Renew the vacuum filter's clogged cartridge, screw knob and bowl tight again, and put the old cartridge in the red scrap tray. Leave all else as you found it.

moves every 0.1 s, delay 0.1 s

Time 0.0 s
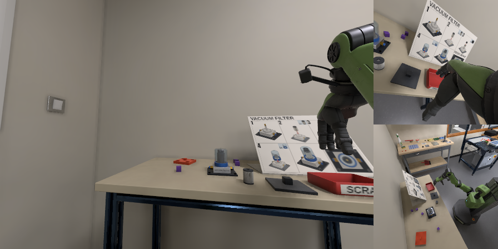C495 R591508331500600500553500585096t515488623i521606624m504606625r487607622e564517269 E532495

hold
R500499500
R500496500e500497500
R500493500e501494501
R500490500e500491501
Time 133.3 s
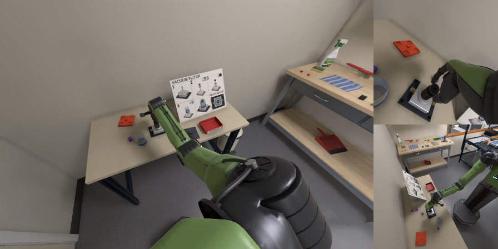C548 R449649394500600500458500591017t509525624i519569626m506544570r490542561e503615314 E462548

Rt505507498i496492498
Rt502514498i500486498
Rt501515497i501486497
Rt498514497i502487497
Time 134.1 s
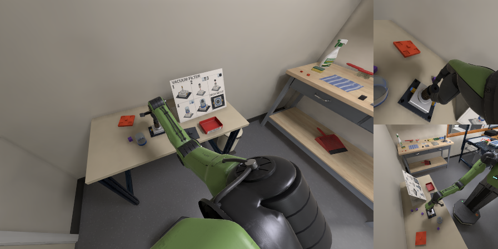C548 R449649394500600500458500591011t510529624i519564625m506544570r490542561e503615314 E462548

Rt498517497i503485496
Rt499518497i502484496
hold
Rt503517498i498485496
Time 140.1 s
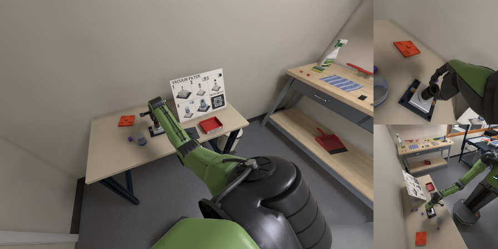C548 R449649394500600500458500591004t500533625i530559625m507544569r490542562e503615314 E462548

Rt501496500i499505500
Rt509492500i492508500
Rt516492500i486508500
Rt515494499i485505500
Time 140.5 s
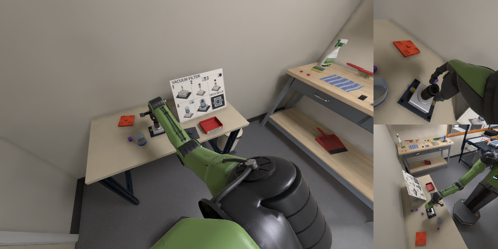C548 R449649394500600500458500591013t504528625i526566625m507544569r490542562e503615314 E462548

Rt509501499i491498499
Rt504509498i498491498
Rt502514497i502485497
Rt498514497i502486497
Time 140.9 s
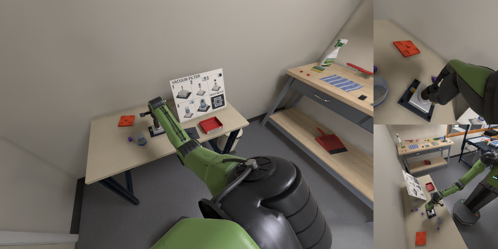C548 R449649394500600500458500591013t516527624i515565624m507544569r490542562e503615314 E462548

hold
Rt497514497i503487496
Rt497515497i504487496
Rt497516497i505486496
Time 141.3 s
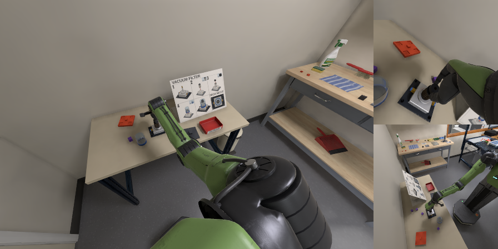C548 R449649394500600500458500591011t512528624i517564625m507544569r490542562e503615314 E462548

Rt498517497i504486496
Rt499517497i503485496
Rt500517497i501485496
Rt502517497i499485496
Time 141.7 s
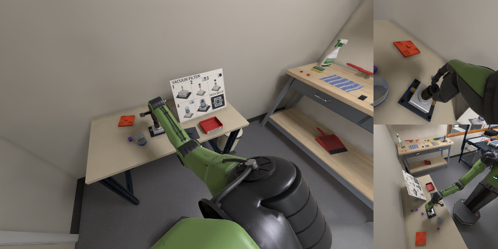C548 R449649394500600500458500591006t505532624i525561625m507544569r490542562e503615314 E462548

Rt497503500i503498500
Rt496500500i504501500
Rt495499500i505502500
Rt499497500i502504500
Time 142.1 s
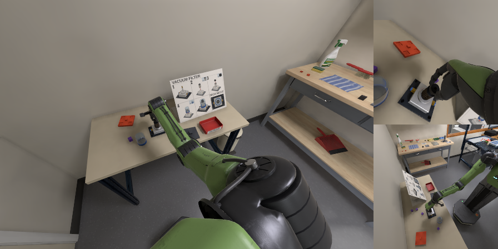C548 R449649394500600500458500591004t499533624i530560625m507544569r490542562e503615314 E462548

Rt505493500i495507500
Rt513491500i487509500
Rt516493500i484507500
Rt512498499i489501499
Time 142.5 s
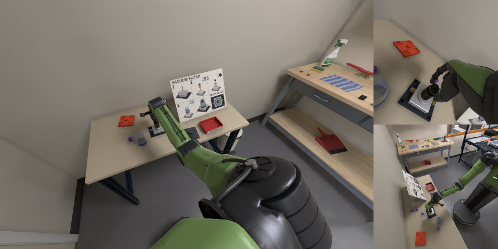C548 R449649394500600500458500591016t507526625i523568625m507544569r490542562e503615314 E462548

Rt507506499i496493499
Rt502513498i500487498
Rt501515497i502485497
Rt498513497
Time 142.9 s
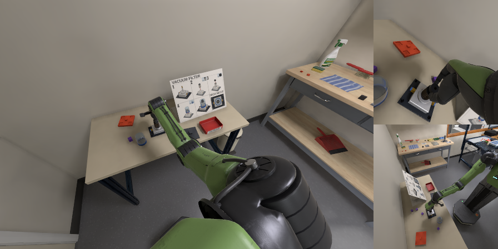C548 R449649394500600500458500591012t516528624i515565625m507544569r490542562e503615314 E462548

Rt497513496i503487496
Rt497514496i504487496
Rt496515496i504487496
Rt497516497i504486496
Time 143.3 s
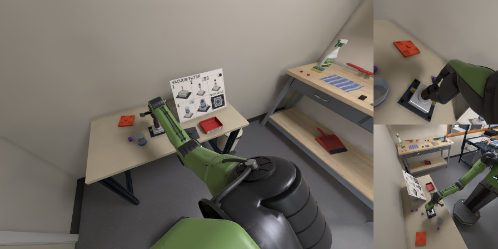C548 R449649394500600500458500591011t512529624i518564625m507544569r490542562e503615314 E462548

Rt498517497i504486496
Rt499517497i503485496
Rt501517497i501485496
Rt503516498i498486496
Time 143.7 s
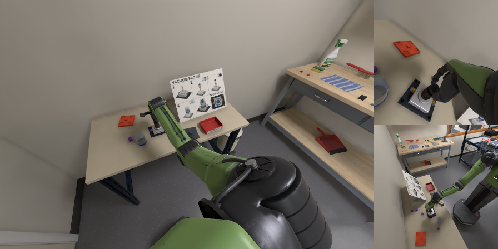C548 R449649394500600500458500591005t504532624i527560625m507544569r490542562e503615314 E462548

Rt496502500i502500500
Rt495499500i504503500
Rt496498500i503504500
Rt502494500i498506500
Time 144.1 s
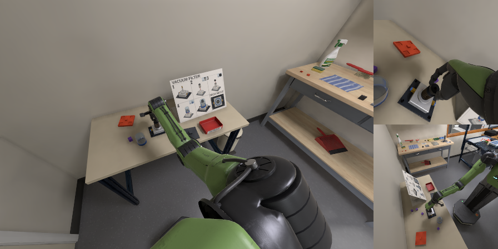C548 R449649394500600500458500591004t498533624i531560625m507544569r490542562e503615314 E462548

Rt510492500i490508500
Rt516492500i485507500
Rt515495500i487504500
Rt509502499i493497499
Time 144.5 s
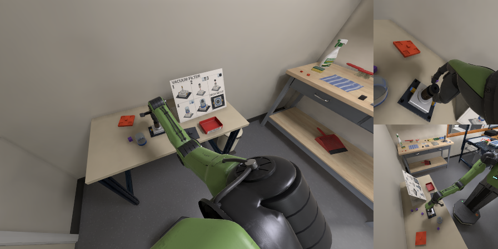C548 R449649394500600500458500591017t510525625i519569625m507544569r490542562e503615314 E462548

Rt504510498i499490498
Rt501515497i501485497
Rt498514497i502486497
hold
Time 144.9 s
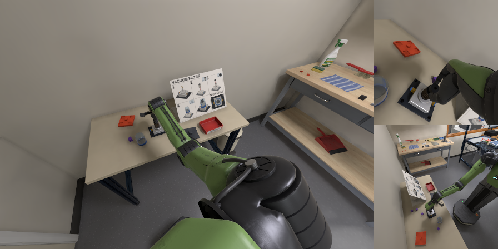C548 R449649394500600500458500591012t516528624i515565625m507544569r490542562e503615314 E462548

Rt498513497
Rt498514496i503487496
Rt497514496
Rt497515496i504487496
